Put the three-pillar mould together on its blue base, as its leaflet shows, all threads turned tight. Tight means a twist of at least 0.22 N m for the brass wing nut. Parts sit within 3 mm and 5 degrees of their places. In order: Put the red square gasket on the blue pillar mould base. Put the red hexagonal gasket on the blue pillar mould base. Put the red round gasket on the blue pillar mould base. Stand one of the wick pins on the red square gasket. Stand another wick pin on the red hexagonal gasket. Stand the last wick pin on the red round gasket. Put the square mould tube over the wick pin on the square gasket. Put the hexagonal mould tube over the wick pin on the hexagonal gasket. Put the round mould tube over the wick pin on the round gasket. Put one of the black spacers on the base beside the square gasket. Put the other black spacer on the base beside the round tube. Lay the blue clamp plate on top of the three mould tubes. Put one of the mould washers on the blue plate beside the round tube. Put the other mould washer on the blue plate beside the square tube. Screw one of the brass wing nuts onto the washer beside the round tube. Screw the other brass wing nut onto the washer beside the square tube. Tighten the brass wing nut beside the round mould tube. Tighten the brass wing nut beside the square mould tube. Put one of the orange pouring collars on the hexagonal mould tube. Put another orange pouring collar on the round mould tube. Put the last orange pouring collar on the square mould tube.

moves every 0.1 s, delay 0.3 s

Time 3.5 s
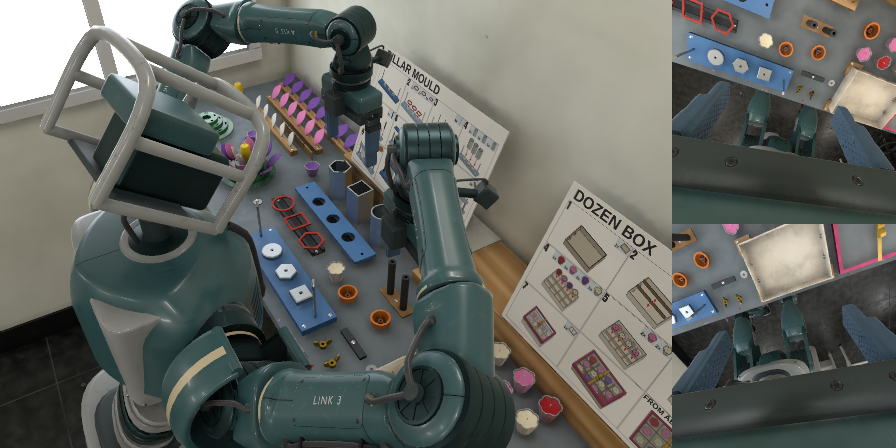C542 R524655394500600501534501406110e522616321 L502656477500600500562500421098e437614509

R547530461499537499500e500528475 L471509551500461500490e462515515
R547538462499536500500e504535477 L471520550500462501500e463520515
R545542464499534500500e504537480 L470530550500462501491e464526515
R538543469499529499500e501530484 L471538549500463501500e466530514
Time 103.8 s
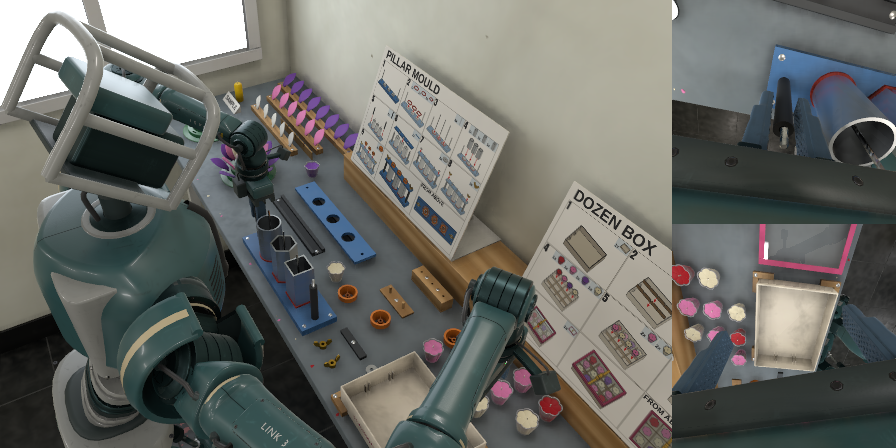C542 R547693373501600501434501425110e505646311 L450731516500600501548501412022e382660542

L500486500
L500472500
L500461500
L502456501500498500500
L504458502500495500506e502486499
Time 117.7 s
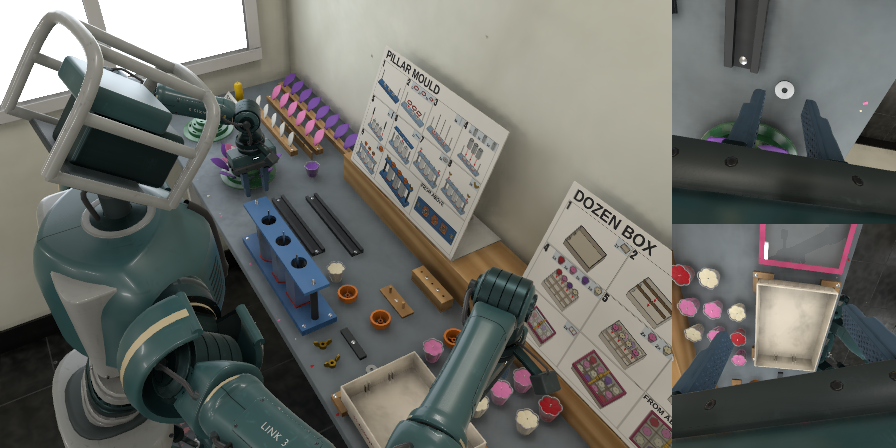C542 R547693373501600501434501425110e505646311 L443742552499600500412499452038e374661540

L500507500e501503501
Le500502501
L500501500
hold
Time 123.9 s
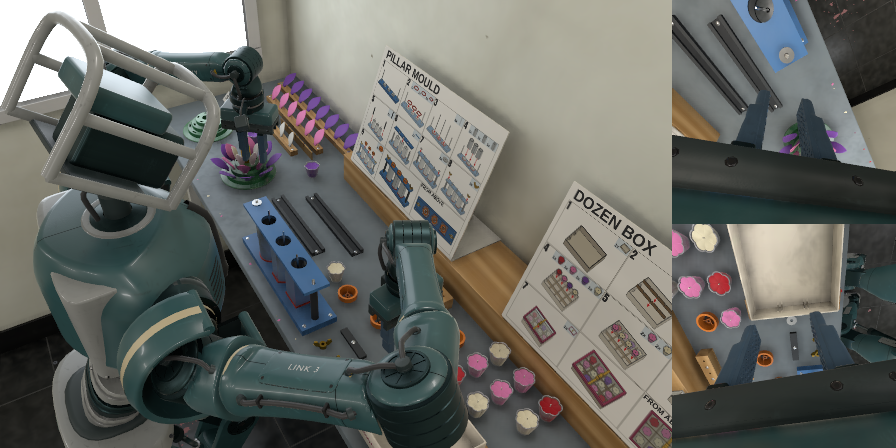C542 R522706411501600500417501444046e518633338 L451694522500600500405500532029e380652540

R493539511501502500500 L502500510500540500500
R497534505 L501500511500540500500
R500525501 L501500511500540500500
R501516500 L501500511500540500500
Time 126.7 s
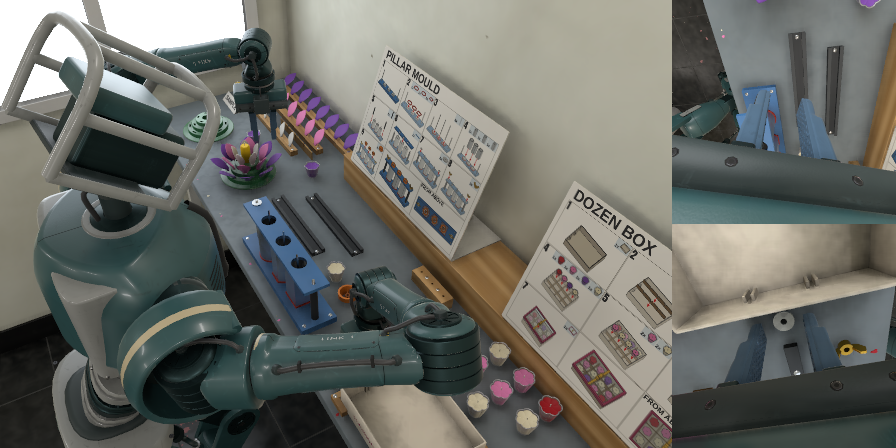C542 R512745425500600501412500452038e529651362 L454694543499600501599501516029e381655541

R500501500
R500501500500500500462
hold
hold
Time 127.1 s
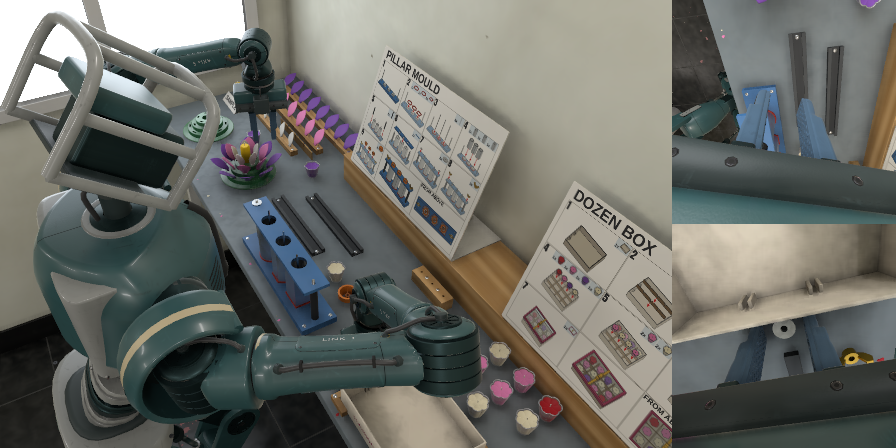C542 R512748425500600501412501452038e529653363 L454694543499600501599501516029e381655541

hold
hold
hold
hold
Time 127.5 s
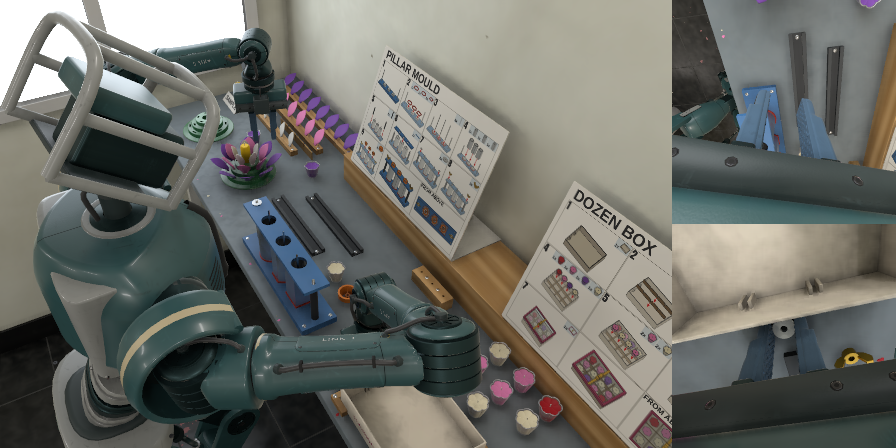C542 R512748425500600501412500452021e529653363 L454694543499600501599501516029e381655541

hold
R500494500
R500486500500501500500
R498472503500503500500
R495460505500506500500 L500500500
R490451511500513500500
R484447516499521500500e492468510
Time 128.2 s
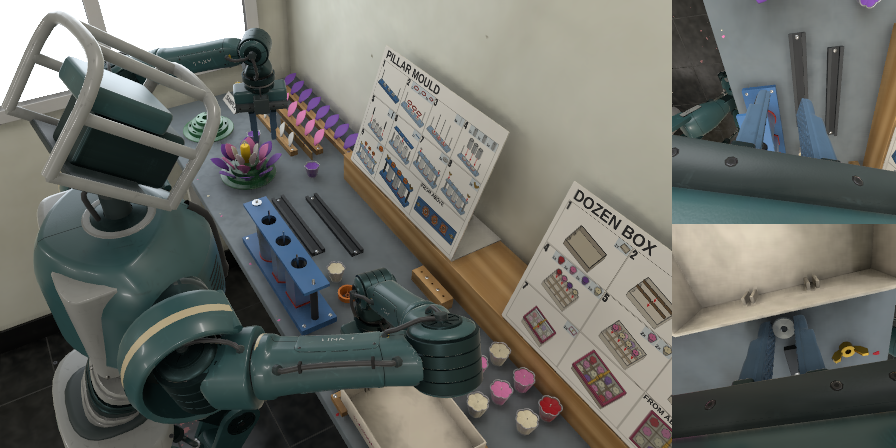C542 R512745425500600501412501452020e529652362 L454694543499600501599501516029e381655541

R478445523499529500500e490465519
R474446527500534500500e488466523
R472452530500537500500e486468527
R471461530500538500500e483470530
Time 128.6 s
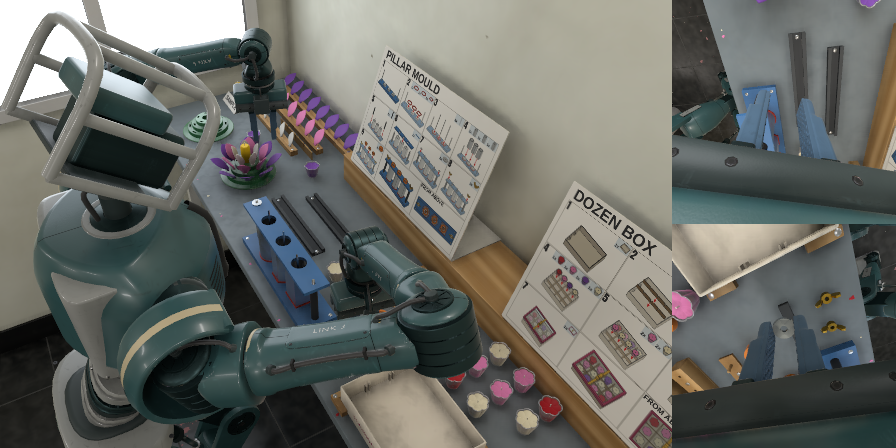C542 R507723430500600501403501475020e527641362 L454694543499600501599501516029e381655541

R471475530500538501500
R472491529501537501500
R476507526501532500500
R481518521500526500500
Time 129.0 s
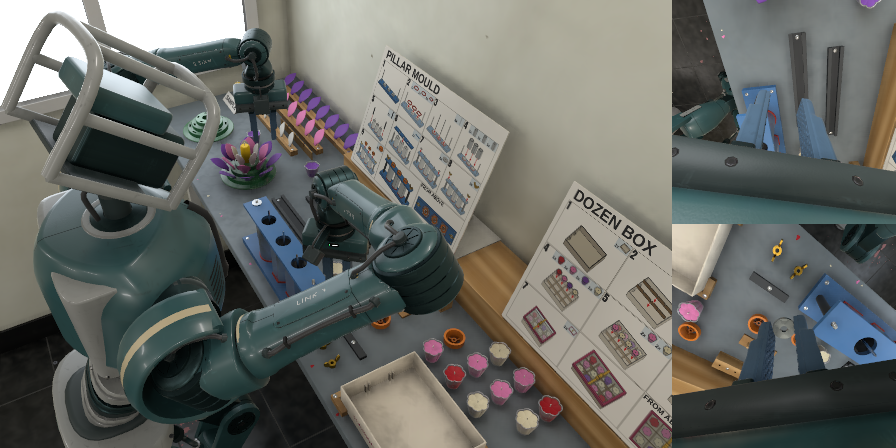C542 R495703443501600500404501529020e521627374 L454694543499600501599501516029e381655541

R487520514500518500500
R492515508501511500500
R496507504501506500500
R499502501 L500500500
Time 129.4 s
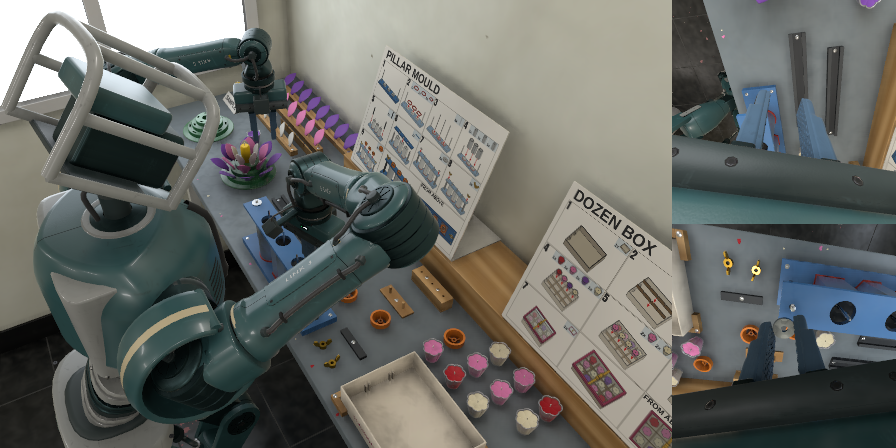C542 R485707453500600500426500567020e515623388 L454694543499600501599501516029e381655541

hold
hold
hold
R500504500
R500509500
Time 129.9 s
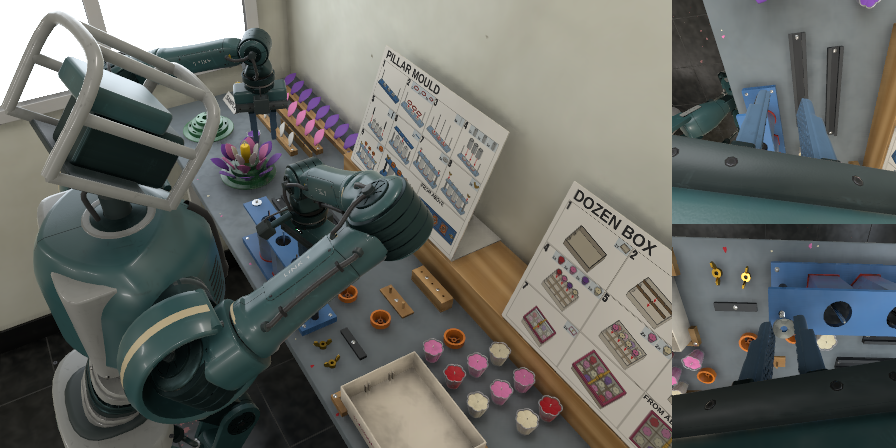C542 R484710455500600501431499572020e514624392 L454694543499600501599501516029e381655541

R500512499
R501512499499500500500
R500510499
R500507500
R500506500
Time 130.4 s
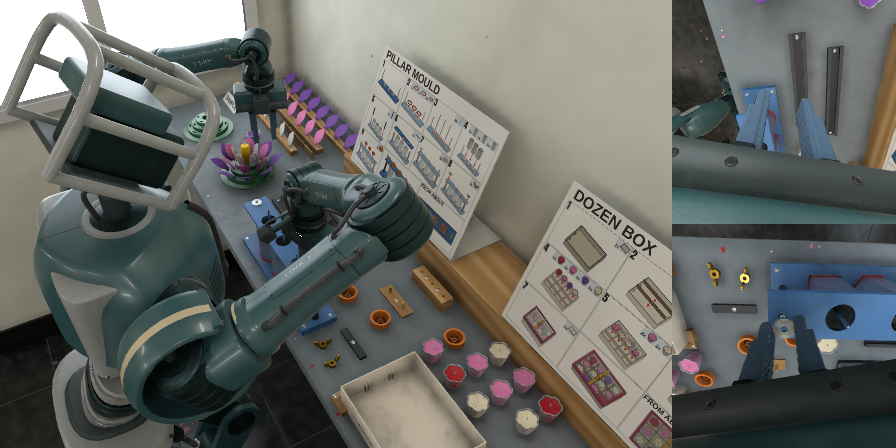C542 R484713455500600501431499572020e514625393 L454694543499600501599501516029e381655541

R500506500
R500506500
R500505500
hold
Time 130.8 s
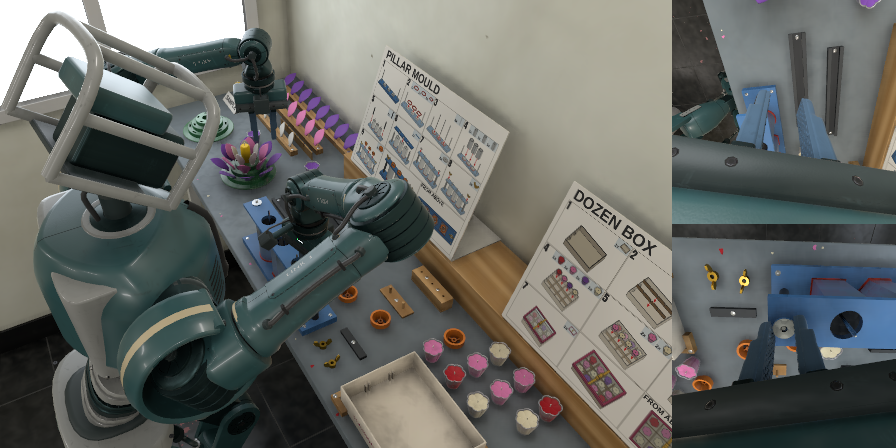C542 R484717454500600500431500572020e514627395 L454694543499600501599501516029e381655541

hold
R500501500500500500510
R500501500500500500508
hold
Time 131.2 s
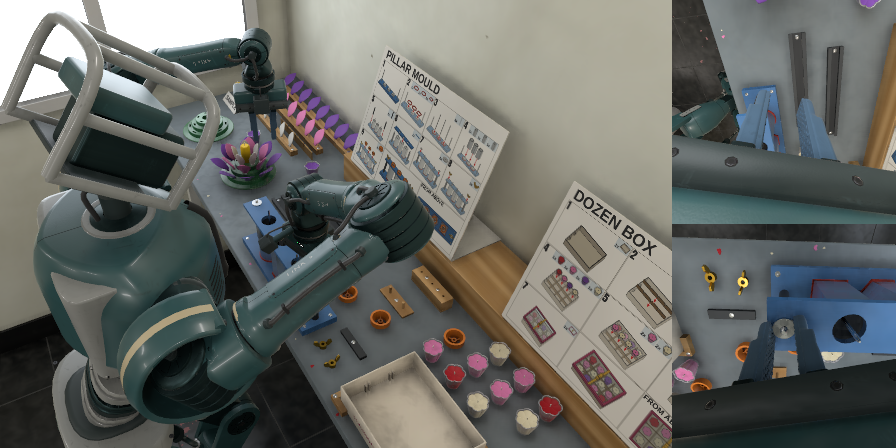C542 R484718454500600500431500572020e515628396 L454694543499600501599501516029e381655541

hold
hold
hold
R500493500 L502500495500498500500
R500484500500499500500 L504500487500494500495
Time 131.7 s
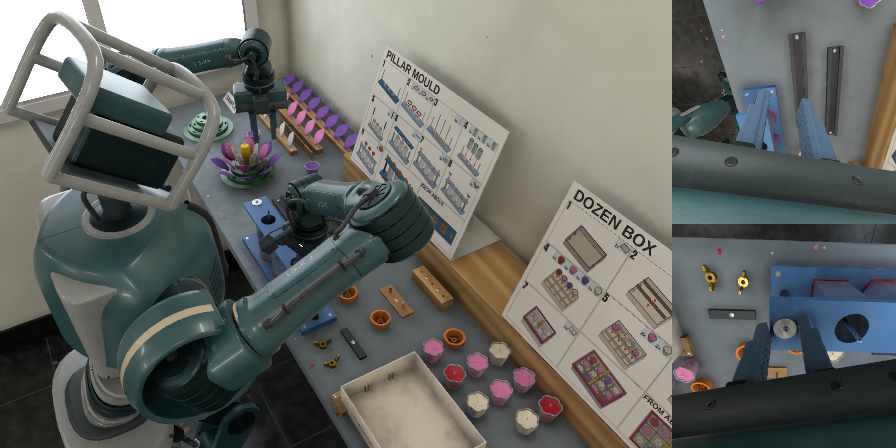C542 R484718454500600500431500572028e515628395 L454694543499600501599501516029e381655541

R504469495500497500500e498485484 L508500475500488500500
R510457489500493500500e500481472 L513500463500481500500e514491501
R518451478500487500500 L517500451500475500500e521488502
R526453467500481500500 L520499442500471500500e531484501
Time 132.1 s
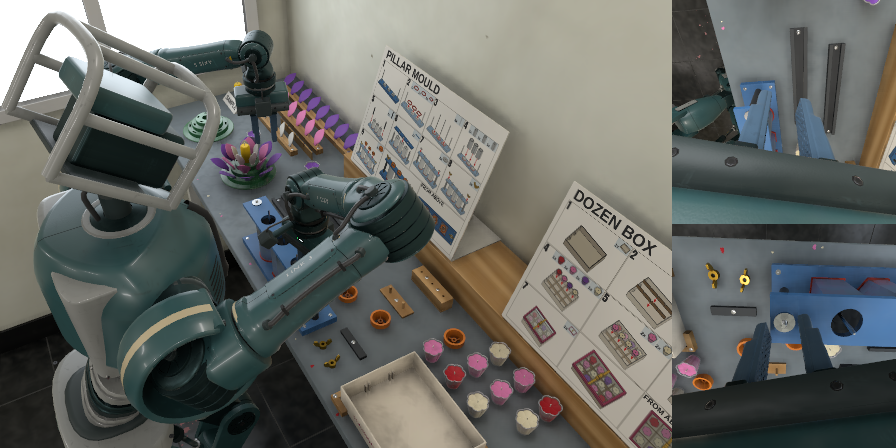C542 R484715454500600500431500572028e514627394 L455694540499600501598501519026e382654541

R535465456500474500500 L522500438499469500500
R542479449499469500500 L522500437499468500494
R545491445499467500500 L522500436500467500500
R544498445499467500500 L522500437500467499500e552478487
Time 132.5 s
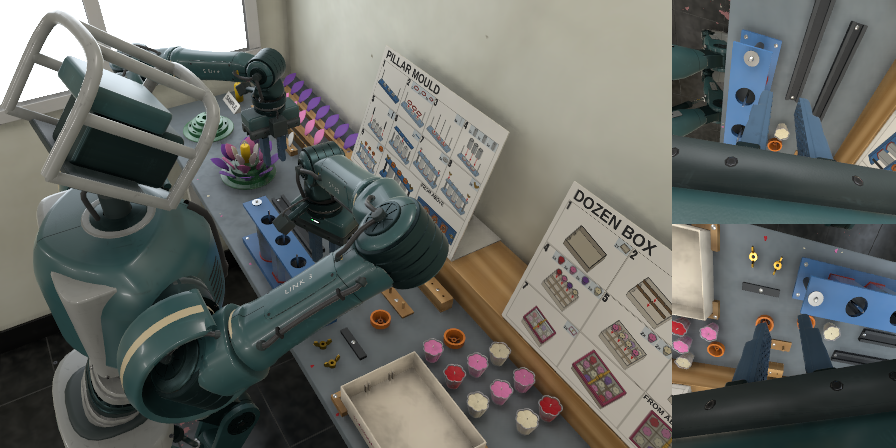C542 R493694443500600501416500554028e516620377 L463694517499600501583500556024e391649542

R544501445499467500500 L522500437499468499500e552477482
R545501444499467500500 L522500437499467499500e555477475
R545502444499467500500 L522503437500467500500e556479469
R545502444499467500500 L523508436500467500495e556483463
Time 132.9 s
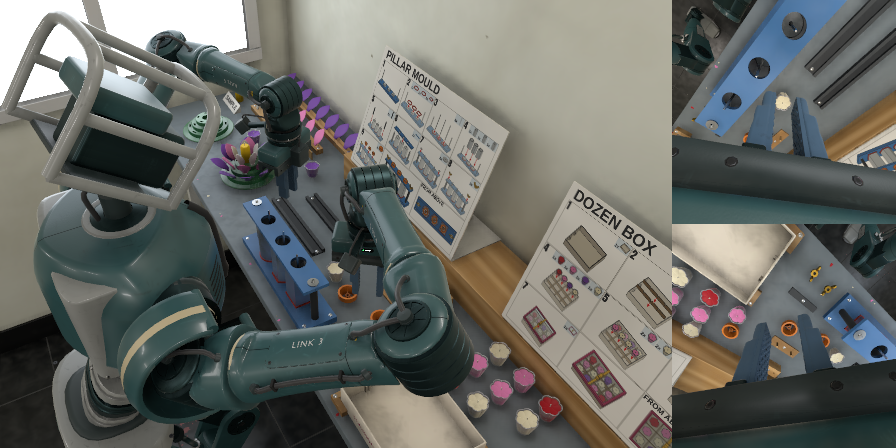C542 R511690420500600501400500509028e520628348 L472694490500600501548499588018e412641538

R545502444499467500500 L523519436499467499500e555490458
R544501446499468500500 L523529437499468499500
R539502452499471499500 L522537438499469499500
R532504460499476499500 L521542440499470499500
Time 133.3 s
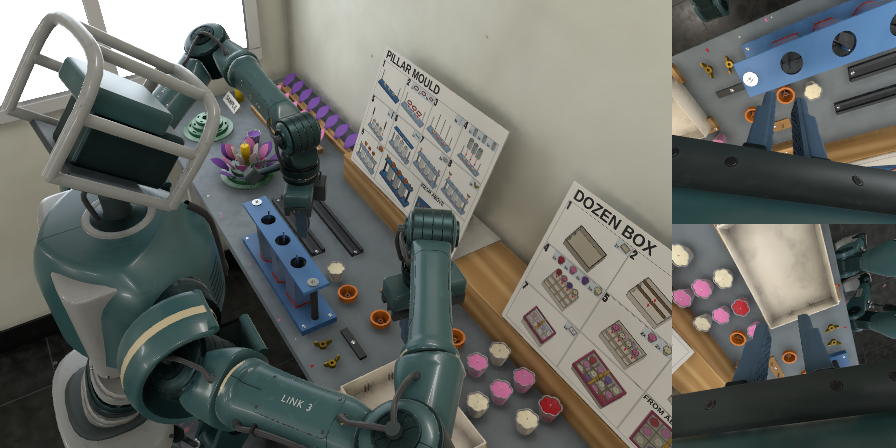C542 R530690396500600501408500461028e515641325 L481697462499600501502499600013e436632525

R523508472499483500500 L519545449500474499500
R514509483499490500500 L515544461500479499500
R507507492 L511542474499486499500
R502503498500499499500 L507537486499492499500
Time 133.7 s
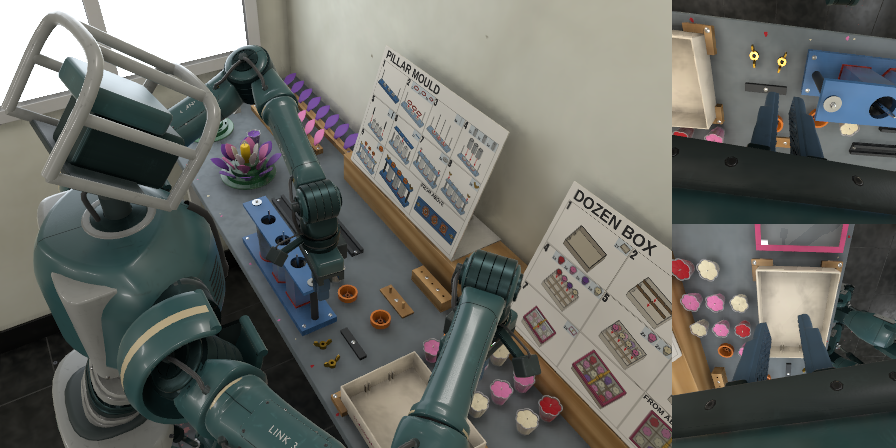C542 R545691377500600501430501429028e508650313 L490713436499600501459499591013e458634504

L504527495
L502516499
L501507500
L500502500
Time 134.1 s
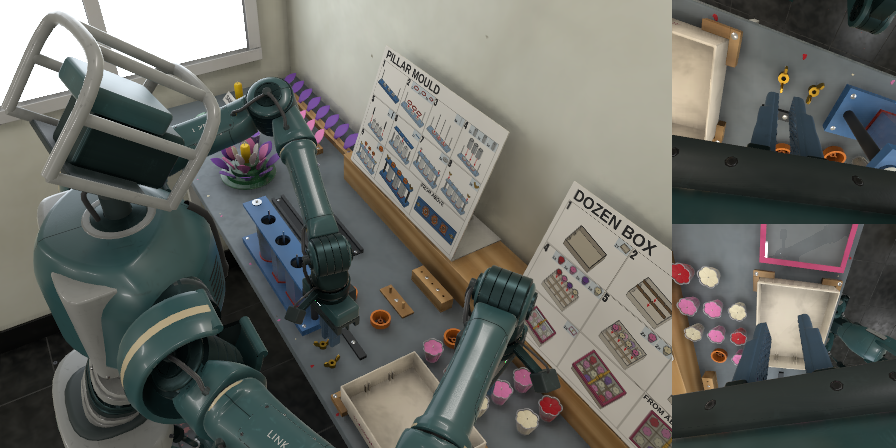C542 R548693374500600501434501424028e507652311 L493730427499600501443499582013e468642490

hold
hold
L500504500
L500510501
L500518501500500499500
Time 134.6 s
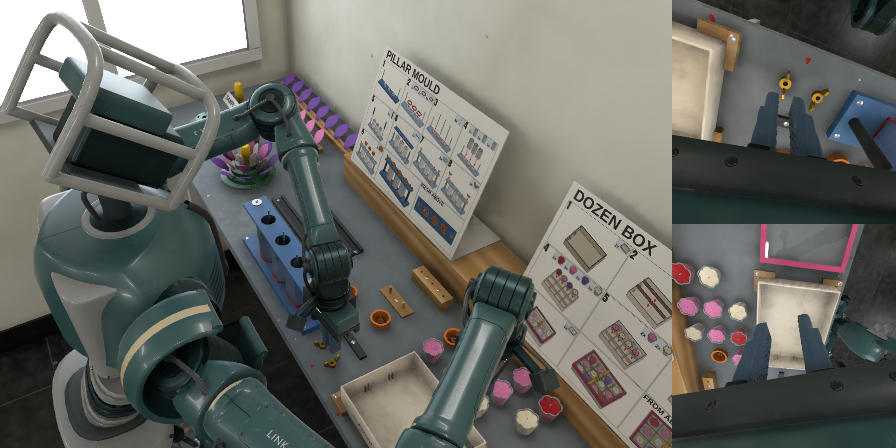C542 R548693374501600501434501425028e507652311 L493733426500600500443500582013e469645489

L500523502
L500522501
L500519501
L500513501
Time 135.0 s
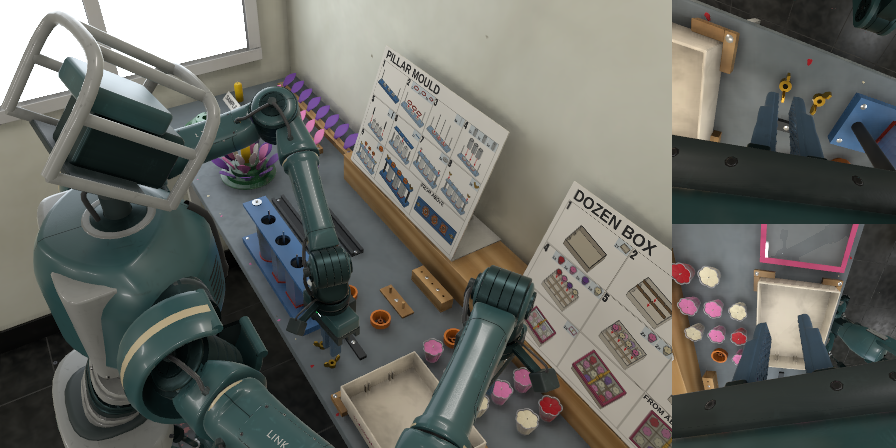C542 R548693374501600501434501425028e507652311 L493736427500600500443500582013e469647489

L499508500
L500504500
hold
L500500500
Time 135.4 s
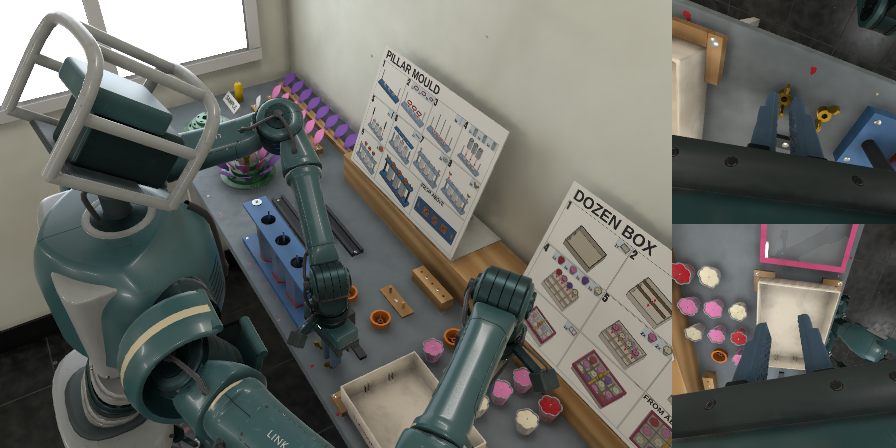C542 R548693374501600501434501425028e507652311 L493745427501600500443500582013e470652488

L500499500500500500487
hold
L500500500
hold
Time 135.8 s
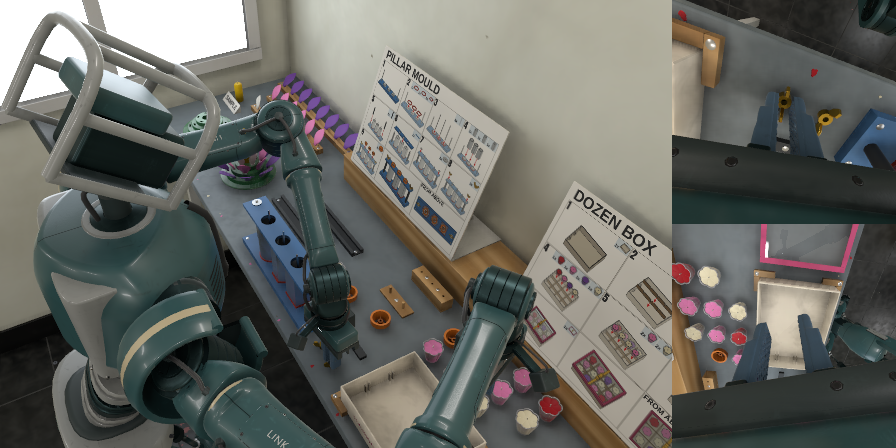C542 R548693374501600501434501425028e507652311 L493746427501600500443500582013e471652488

hold
hold
L500493500
L500484500
L499469503500498500500
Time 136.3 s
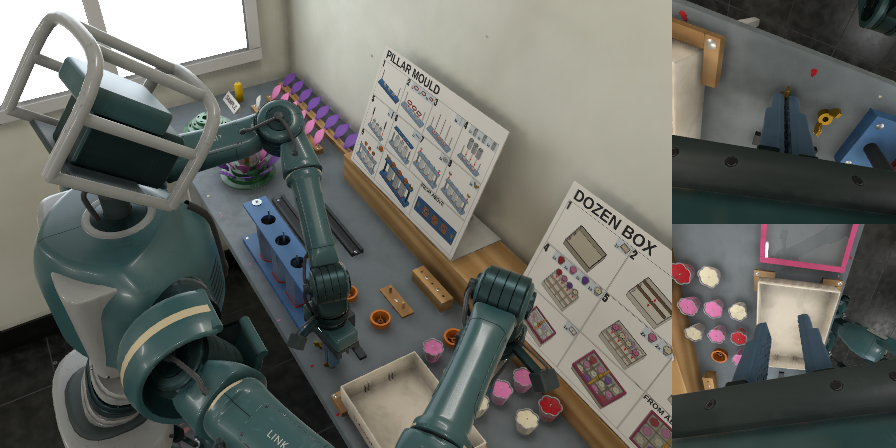C542 R548693374501600501434501425028e507652311 L493746427501600500443500582003e471652488

L496456507500496500500
L491447518500490500500e481463522
L485443530500483500500e471459532
L478441544500476501500e458459543
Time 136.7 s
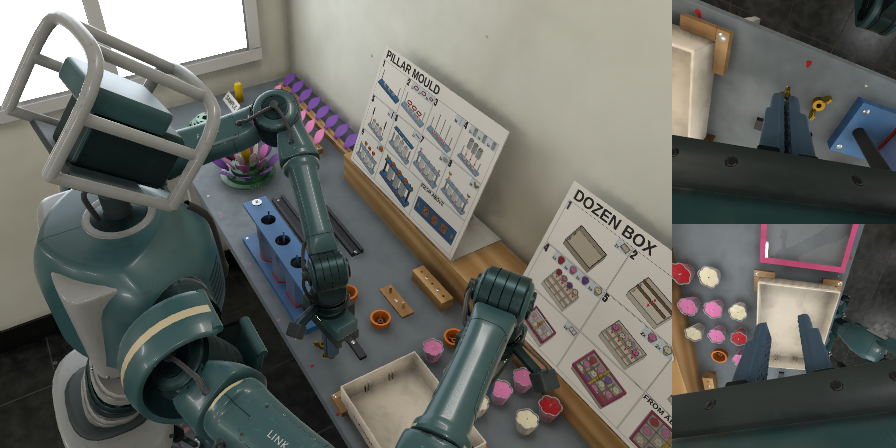C542 R548693374501600501434501425028e507652311 L493736428501600500441501581003e469648490

Re499496500 L473442555500470501500
R500499500 L470447561500466501500
L468456563500465501500
L467471563500464501500
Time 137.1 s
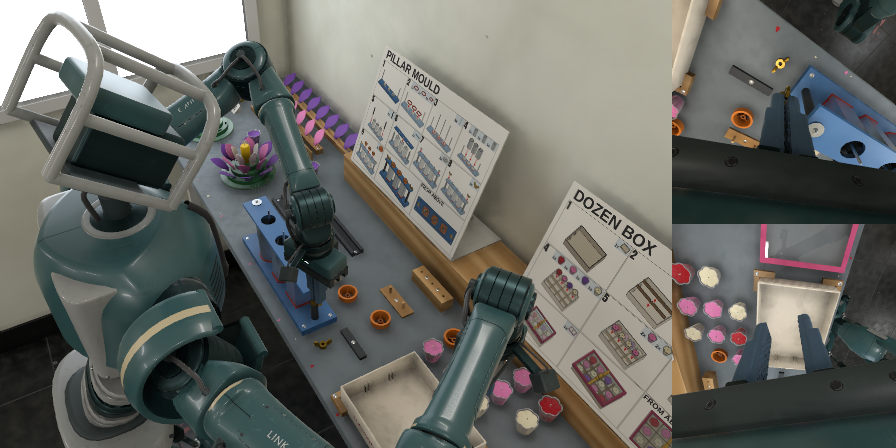C542 R548694374501600501434501425028e507652311 L487715440502600500425501566003e457631503

L468485564500464502500
L468494564500464502500
L468499564500464501500
L468504564501464501500e432525521
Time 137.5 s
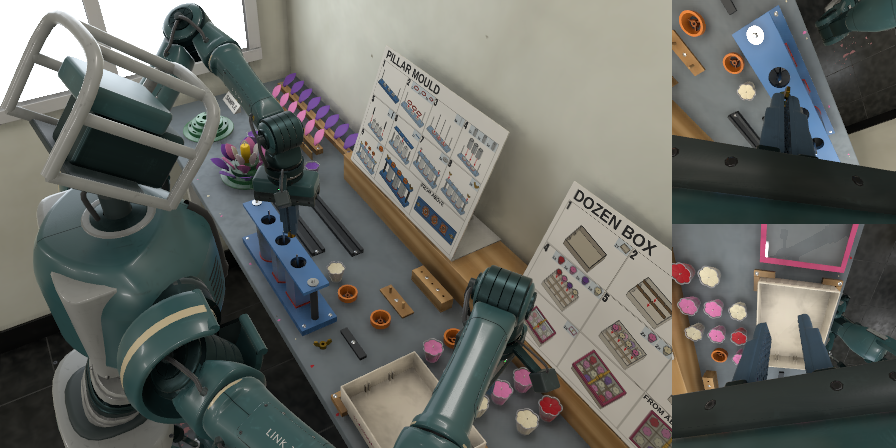C542 R548693374501600501434501425028e507651311 L473695470502600500401501514003e428622524

L469510563501465501500e437531515
L473520555501470501500e449540512
L477528546501474501500e460544509
L483526533501481501500e472536505
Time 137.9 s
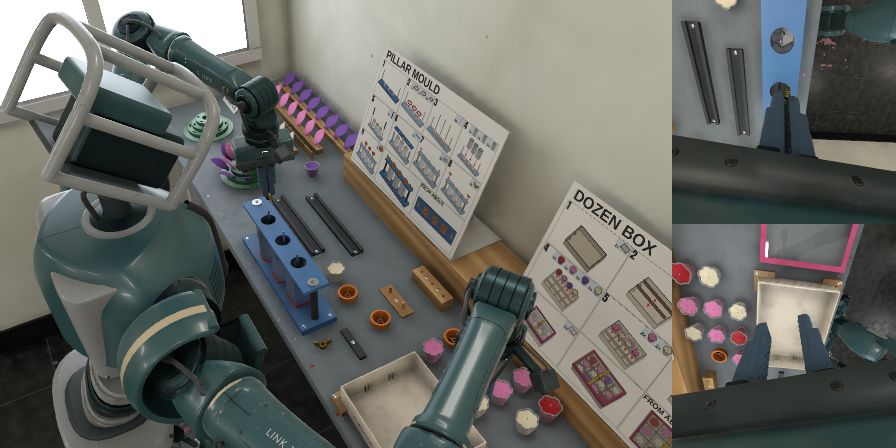C542 R547693374501600501434501425028e507651311 L459695497500600500407500463003e399630536

L489518521501489501500e484523502
L495510510501495501500
hold
L500501501500499500500
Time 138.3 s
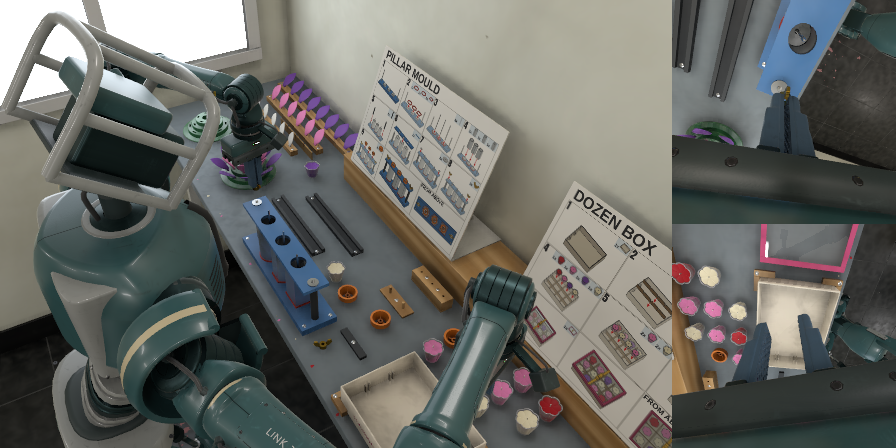C542 R548693374501600501434501425028e507651311 L451705514500600500424500434003e381647540

hold
hold
L500503500
L501508500
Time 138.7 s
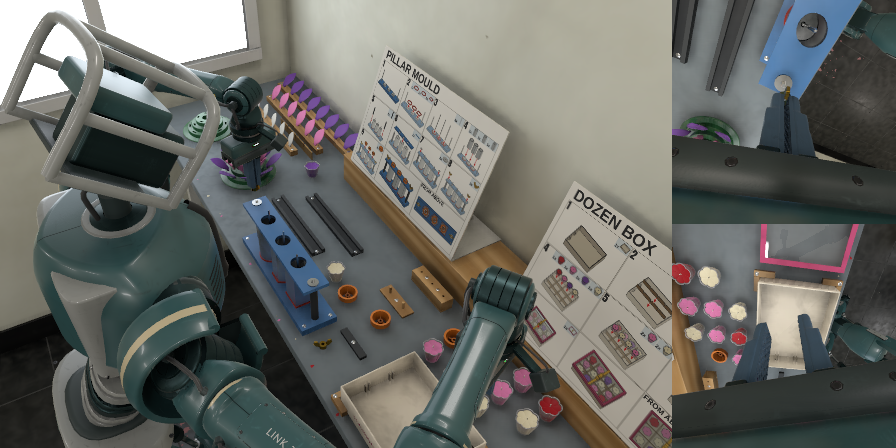C542 R548693374501600501434501425028e507651311 L450707516499600501427500432003e379650540

L501513500
L500516500
L500513499500500499500
L500508500
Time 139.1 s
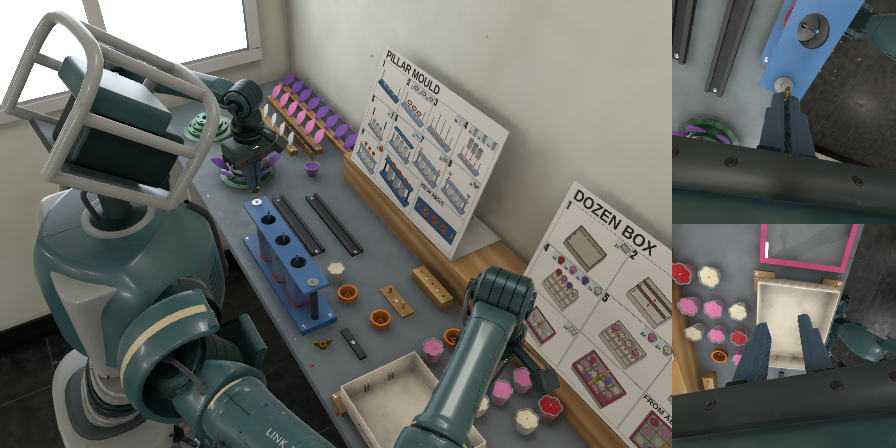C542 R548693374501600501434501425028e507651311 L450709516499600501427500432003e379650540

L500505500
L500505500
L500504500
L500503500e500506501
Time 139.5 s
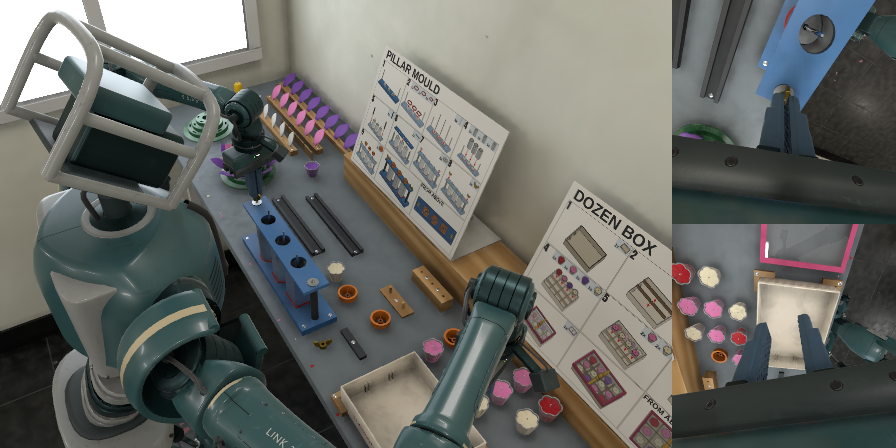C542 R548693374501600501434501425028e507651311 L450714516500600501427501432003e380652540

hold
hold
hold
R496500504500498500500
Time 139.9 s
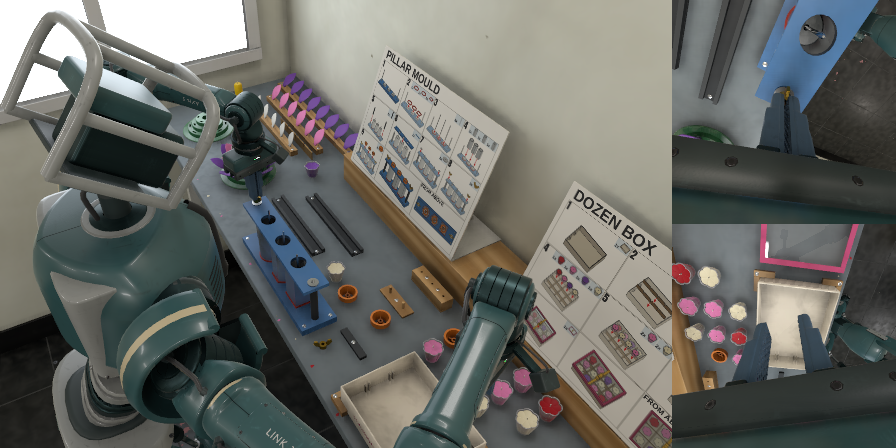C542 R548693374501600501434501425028e507650311 L450715515500600501427501432003e380653541

R491500510500494500510
R482500519500489500500
R473500528500484500515
R464499537500479500500
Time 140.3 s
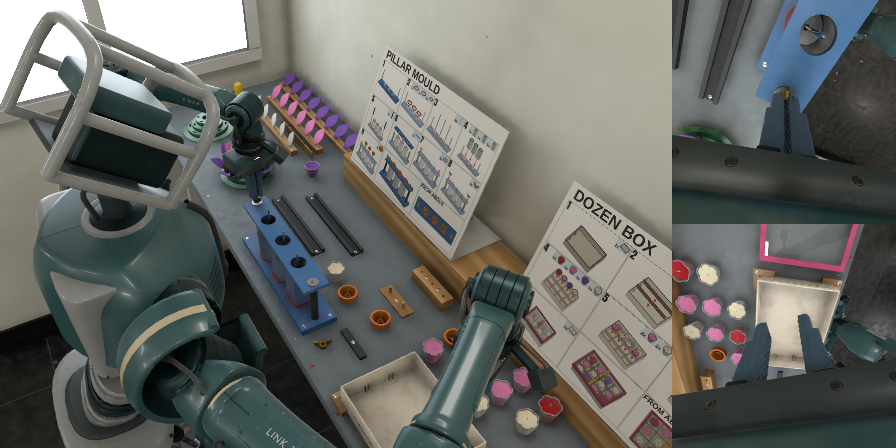C542 R546693375501600501436501423030e507650311 L450715515500600501427501432003e380653541

R458500544500475500513
R455503547500473501500e517482530
R453508547500472501514
R453517548500472500500
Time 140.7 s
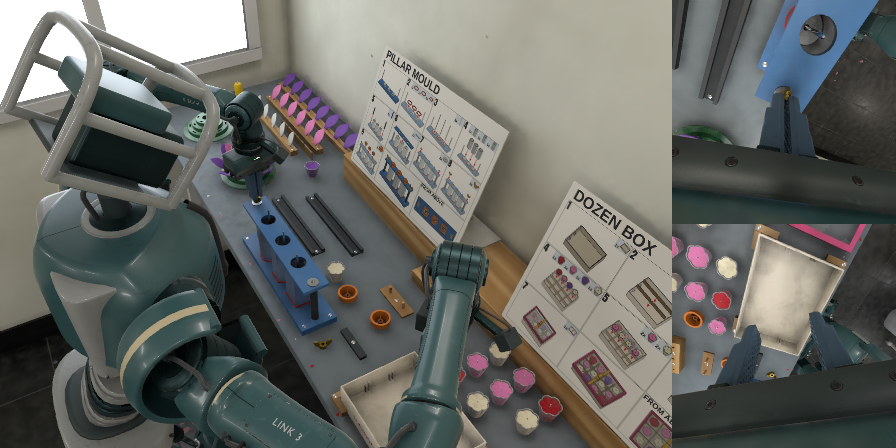C542 R534693388501600501458501409054e510648315 L450715515500600501427501432003e380653541

R453528548500472501514
R454537547501473501500e521496559
R456542545501474501510
R461544539501477500500
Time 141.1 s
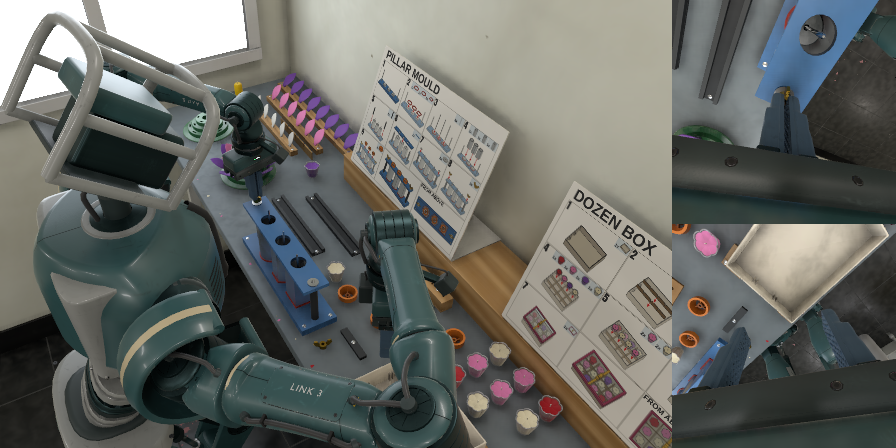C542 R514699409501600500498500400077e518641331 L450715515500600501427501432003e380654541

R469545532501482500500
R480542521501488501500
R489537512501493501500e503519525
R496526506e502512512
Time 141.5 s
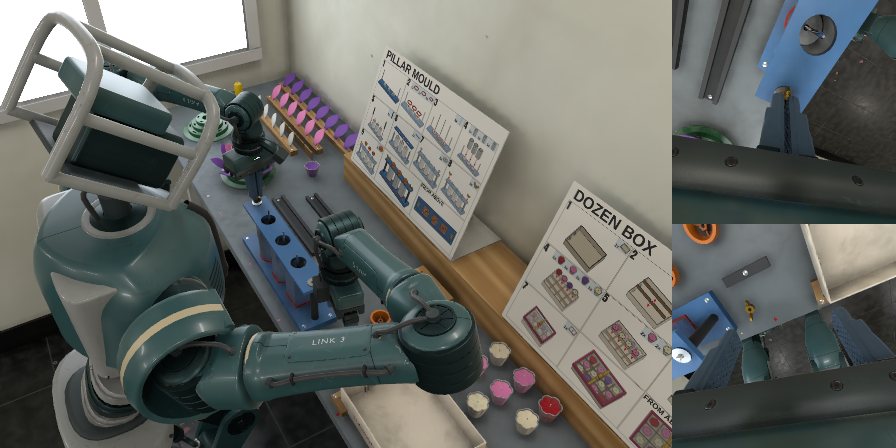C542 R496717426501600500533500406091e527642358 L450715515500600501427501432003e380654541

R499516502
R501508500
R501503500
hold
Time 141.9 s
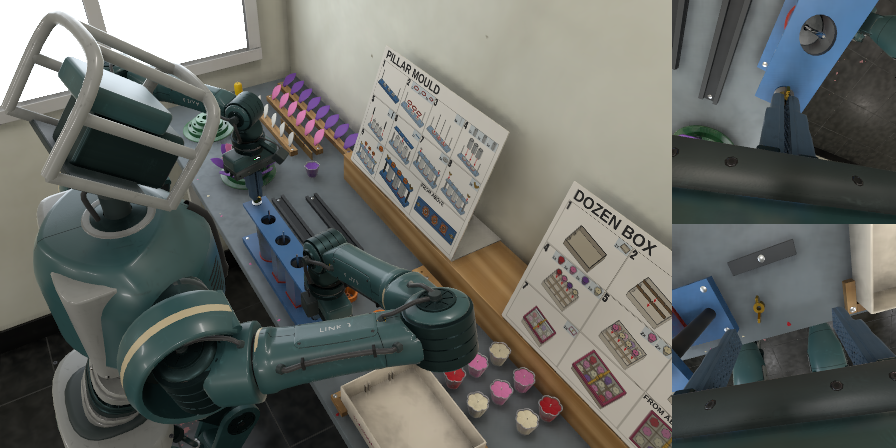C542 R492730431500600500542501409091e529650370 L450715515500600501427501432003e380654541

hold
R500505501
R500512501
R500520501
R500526500500501499500
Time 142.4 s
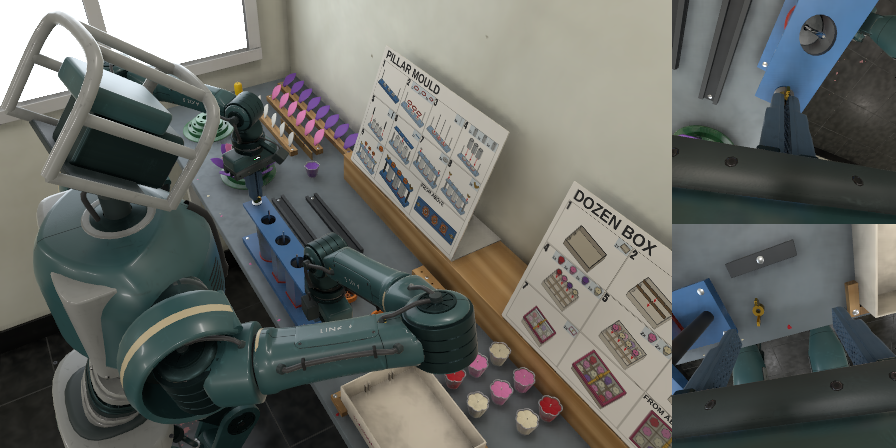C542 R492732431500600501542501409091e529651370 L450715515500600501427501432003e380654541

R501526500
R501522500
R500515501
R500510500
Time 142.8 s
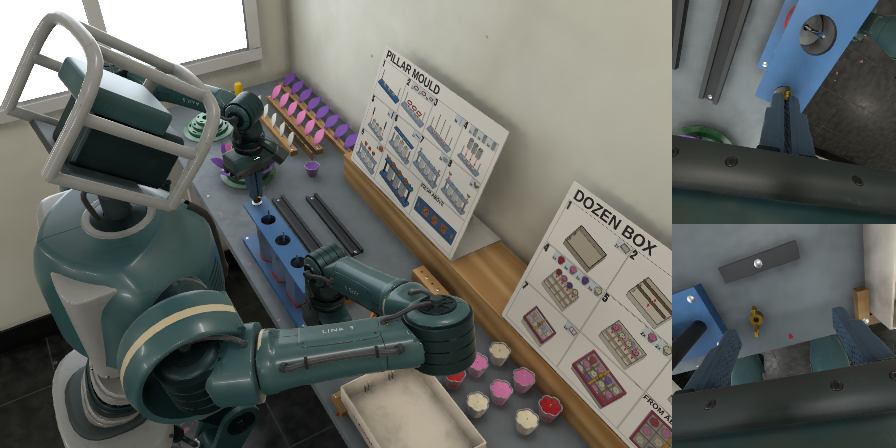C542 R492739431500600501541500409091e529656372 L450715515500600501427501432003e380654541

R500505500
hold
hold
R500499500500500500460
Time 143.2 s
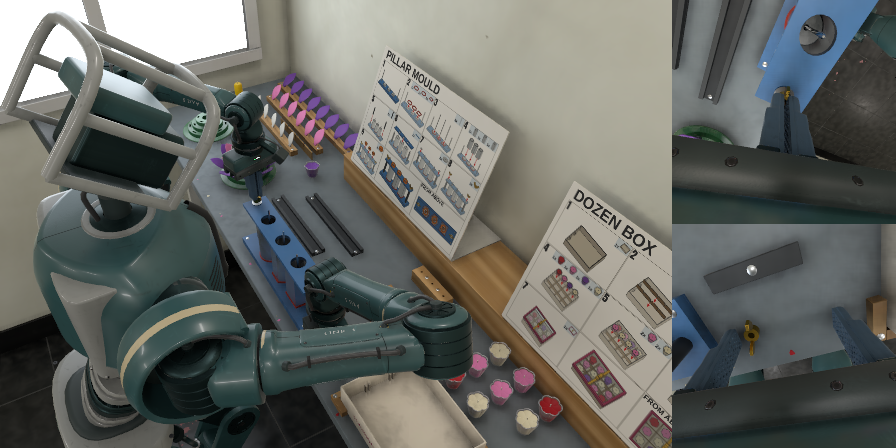C542 R492747431501600501541500409091e530660374 L450715515500600501427501432003e380654541

R500500500500500500460
R500500501500500500460
R500500500500500500460
R500500500500500500460
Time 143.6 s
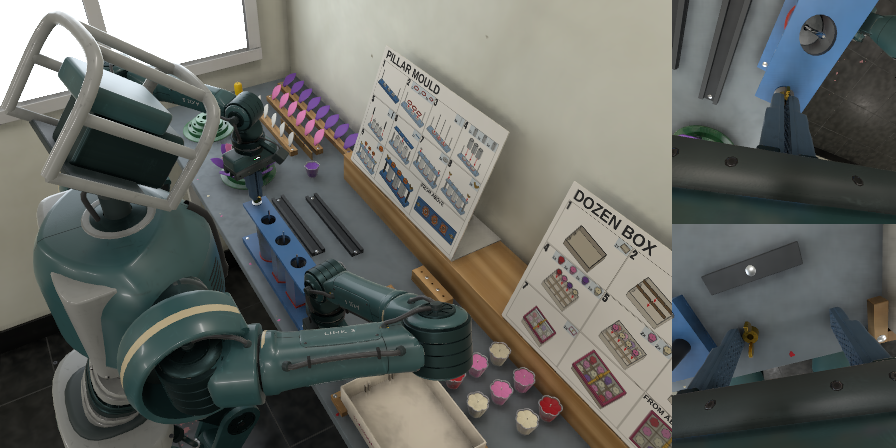C542 R492747431501600501541500409082e530660374 L450715515500600501427501432003e380654541

R500500500500500500460
R500500500500500500460
R500500500500500500460
R500500500500500500467
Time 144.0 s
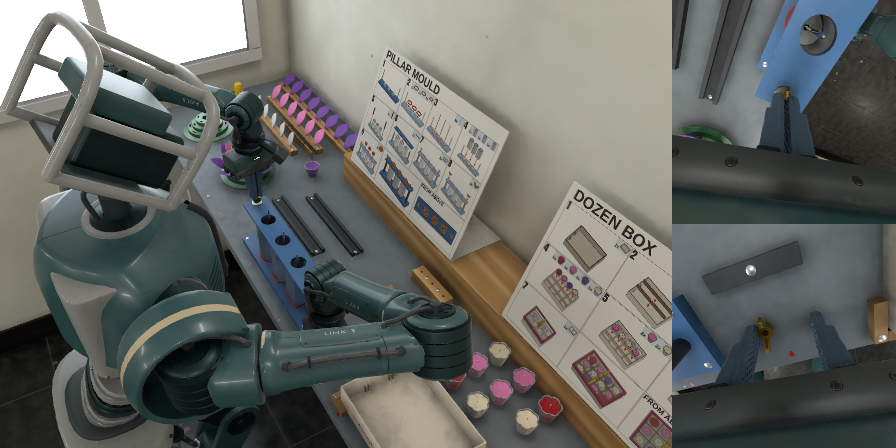C542 R492747431501600501541501409046e530660374 L450715515500600501427501432003e380654541

hold
hold
hold
hold
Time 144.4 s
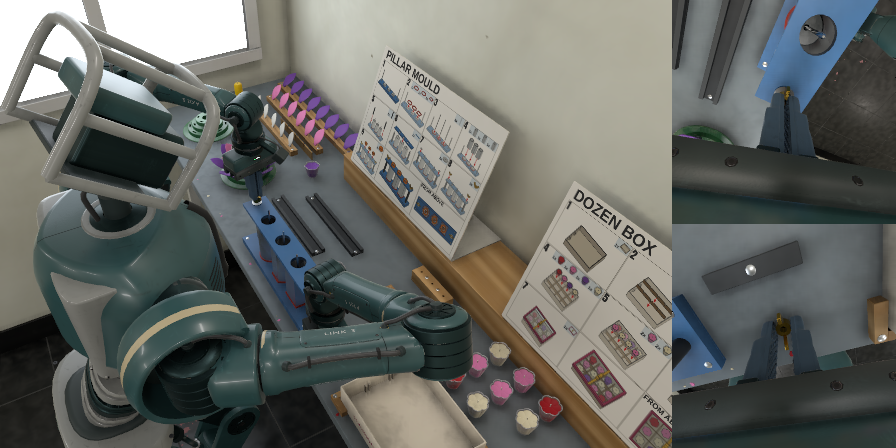C542 R492747431501600501541501409013e530660374 L450715515500600501427501432003e380654541

hold
R501493501
R500485501500499500500
R499471503500495500500e499480497
R498458505499490500500e497472499
R497449510499483500500e496469500
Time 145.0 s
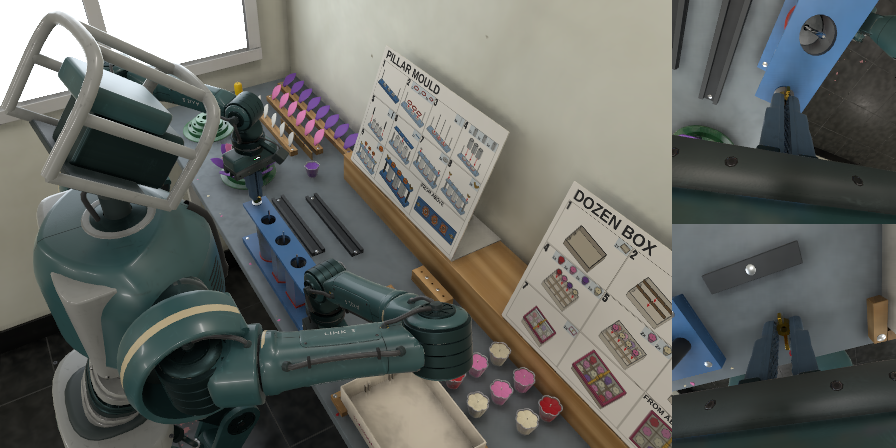C542 R492746431501600501541501409013e530660374 L450715515500600501427501432003e380654541

R496446514499475501500e494470503
R494444519500468501500
R493447521500463500500
R492455522500461500500
